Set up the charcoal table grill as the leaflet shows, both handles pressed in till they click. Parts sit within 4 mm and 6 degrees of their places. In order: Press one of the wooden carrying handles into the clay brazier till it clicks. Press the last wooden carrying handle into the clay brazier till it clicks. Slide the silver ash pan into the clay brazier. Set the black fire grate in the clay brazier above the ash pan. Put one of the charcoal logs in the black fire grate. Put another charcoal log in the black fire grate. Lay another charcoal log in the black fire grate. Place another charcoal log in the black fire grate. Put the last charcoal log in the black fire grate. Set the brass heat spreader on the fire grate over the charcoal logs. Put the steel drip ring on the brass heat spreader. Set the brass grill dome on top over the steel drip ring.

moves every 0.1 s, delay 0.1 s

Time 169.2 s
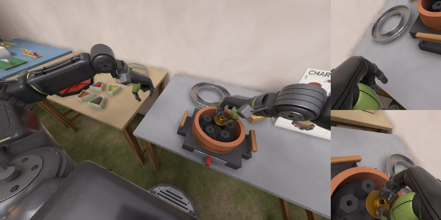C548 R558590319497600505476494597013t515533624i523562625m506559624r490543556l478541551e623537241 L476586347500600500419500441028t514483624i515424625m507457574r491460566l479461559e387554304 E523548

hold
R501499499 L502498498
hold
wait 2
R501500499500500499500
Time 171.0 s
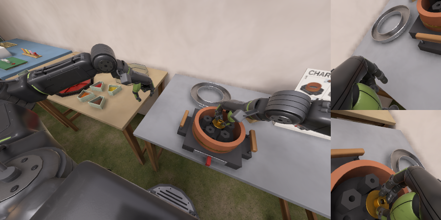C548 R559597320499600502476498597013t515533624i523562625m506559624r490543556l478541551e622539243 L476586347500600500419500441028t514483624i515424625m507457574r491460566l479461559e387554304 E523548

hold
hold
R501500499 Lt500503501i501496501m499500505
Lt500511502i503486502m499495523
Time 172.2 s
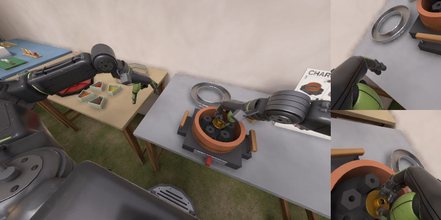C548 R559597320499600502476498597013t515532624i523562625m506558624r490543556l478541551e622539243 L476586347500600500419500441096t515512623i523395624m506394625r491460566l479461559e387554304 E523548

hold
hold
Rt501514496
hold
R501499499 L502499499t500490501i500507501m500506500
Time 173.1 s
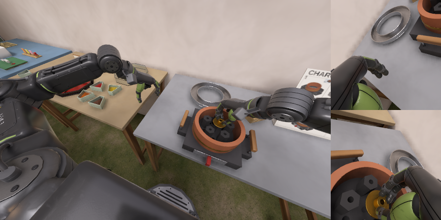C548 R559593320499600502476498597013t515532624i523562625m506558624r490543556l478541551e622537243 L483588350500600500419500441075t515498624i523409626m506407625r491460566l479461559e393555311 E523548

R501489498t501509497i499493497 L545512517501500500500t500495500i500501500m500501500
R499496497501500500500t501508498i499494498m500499500 L548510518t500499500i500502500m500502500
R499498498t501507498 L549510518501500499500
Rt501510497i499493498m500498499 L549511519m500502500
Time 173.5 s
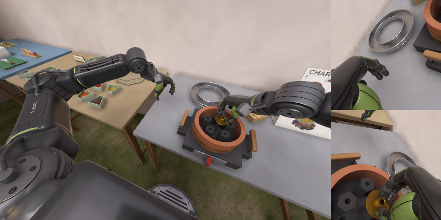C548 R559590319500600503476497597014t515532624i524562625m506559625r490543556l478541551e622536242 L504593358500600500419500441070t515495624i524410626m506410625r491460566l479461559e410557324 E523548

R500499499t501511497 L548511519
Rt501510497 L548512519501499499500
Rt501510497 L548512519
L548512519502500499500
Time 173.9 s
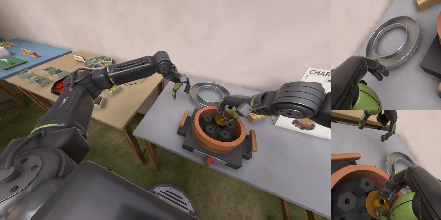C548 R559590319500600503476497597013t515532624i524562625m506559624r490543556l478541551e622536242 L525599366501600500420500440070t515496624i524410626m506411625r491460566l479461559e431560332 E523548

Rt502511497i498492498m500497499 L548512520
Rt502512497 L547514519501500498500e549505503
Ri498491497 L544516518e549504500
Rt501511497 L538517516
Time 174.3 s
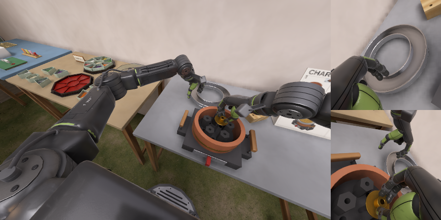C548 R559590319500600503476497597013t515533624i523562625m506559624r490543556l478541551e622536242 L546607375502600501419502441070t515496624i524411626m506411625r491460566l479461559e453563333 E523548

Rt501509497i499492497 L526516511502500499500
Rt501508497i499494498m500498499 L514514506
Rt501507498 L504508503
Rt502509498i499493498
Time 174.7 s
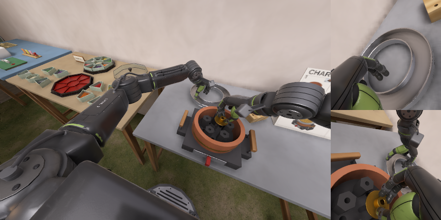C548 R559590319499600503476497597014t514532624i523562625m506559624r490543556l478541551e621536241 L554613378502600502419503441070t515496624i524411626m506411625r491460566l479461559e463565332 E523548

Rt502513496i499492497m500497499
Rt502514496i499491497
Rt502514496i498490497m500496499
Rt502513496
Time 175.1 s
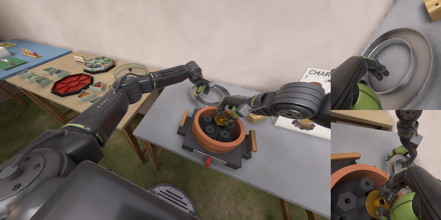C548 R559590319499600503476497597013t515532624i524562625m506559624r490543556l478541551e621536241 L554613378502600502419503441070t515496624i524411626m506411625r491460566l479461559e463565332 E523548

hold
R498499499t502511497i498491497
Rt502510498i499492498m500497499
Rt501509498
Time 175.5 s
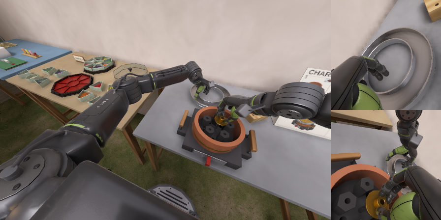C548 R559590319499600503476497597013t515532624i523562625m506558625r490543556l478541551e621536242 L554613378502600502419503441070t515496624i524411626m506411625r491460566l479461559e463565332 E523548

Rt501509498i499493498m500498499
Rt501507498i499494498m500499500
R499499501499500500500t501504499i499497499m500501500r500499501 L498502500
R498501502496500500500t501503499r500499502l501500502 L498508500
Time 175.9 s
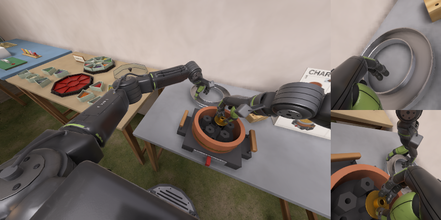C548 R559590319499600503476497597014t515531625i524562625m506559625r490543556l478541551e621536242 L554613378502600502419503441070t515496624i524411626m506411625r491460566l479461559e463565332 E523548

R498503502496500500500t501503499i499498499r500499503l501499503 L498514500
R499504500r500499503 L499519500
R499505499t501506498i499496499m500499500l500499502 L499518500t500494500i500504500m500505500
R499507499t501510497i499494498m500497499r499500500l500500499 L499515499
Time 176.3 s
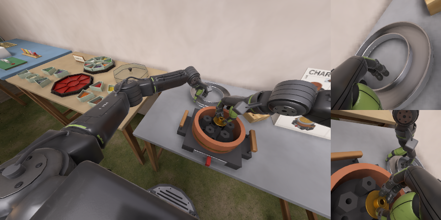C548 R558593320499600499476501597015t515531624i523563625m506559625r490542559l479540554e621536244 L554621378502600502419503441069t515495624i524411626m506412625r491460566l479461559e463569331 E523548

R499507499t501513496i499492498m500496498r500501498 L499509499t500494500i500504500m500505500
R499507499t501513496i499491497m500495498l500501498 Lt499494500i500505500m500505500
R499505500r500501498 Li500505500m500505500
R499502500t502513496r500501498l500501499 Lt500495500i500505500m500505500
